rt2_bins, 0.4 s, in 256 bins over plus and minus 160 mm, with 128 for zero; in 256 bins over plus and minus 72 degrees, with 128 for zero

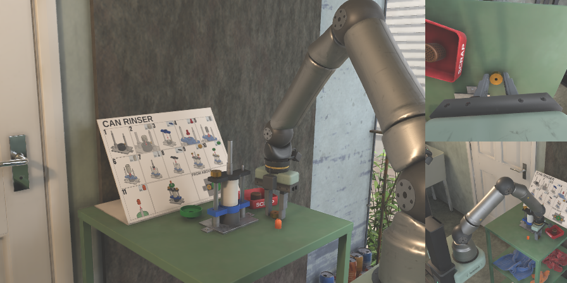R 510 -194 16, 0 0 -100, -99 -13 0, 31. Camera -201 701 450, 72 -67 -20, -68 -73 1

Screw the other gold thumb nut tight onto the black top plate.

0 128 128 131 128 128 131 255
